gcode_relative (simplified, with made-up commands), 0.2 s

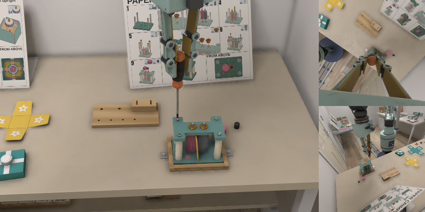R 551 -596 286, 0 0 -100, 48 -88 0, 31. Base. Camera -322 -510 869, 77 -3 -63, -5 -100 0

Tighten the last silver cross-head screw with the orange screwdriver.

G91 G1 X-0.1 Y-0.9 Z-1.9 A0.0 B0.0 C15.0 S19.0
